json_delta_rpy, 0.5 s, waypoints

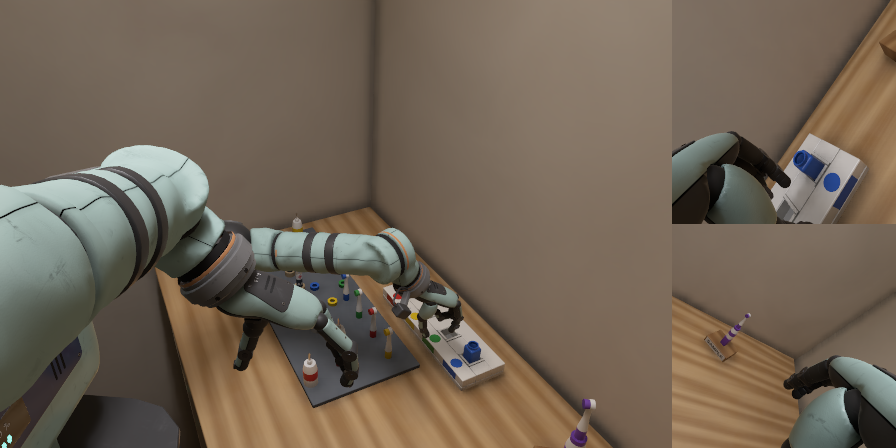R 341 34 1205, 0 0 -100, 100 0 0, 81, tips 13 -10 103, 18 89 104, 3 90 105. L 523 414 899, 2 1 -100, -95 -32 -2, 22, tips 12 -15 104, 12 -64 105, 5 -36 62. Base. Camera 423 -310 1586, -10 84 -54, 99 10 -2

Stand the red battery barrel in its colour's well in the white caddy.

{"right": {"position": {"x": 0.5, "y": -0.3, "z": -0.2}, "rotation": {"roll": 0.0, "pitch": -0.1, "yaw": 0.0}}, "left": {"position": {"x": -171.8, "y": -9.0, "z": -11.4}, "rotation": {"roll": -0.5, "pitch": 0.9, "yaw": -22.1}, "grip": 0.28, "thumb": {"thumb_x": 0.2, "thumb_y": -0.6, "thumb_z": 0.0}, "index": {"index_x": 0.0, "index_y": -0.1, "index_z": 0.0}, "middle": {"middle_x": 0.0, "middle_y": 0.0, "middle_z": 0.1}}}
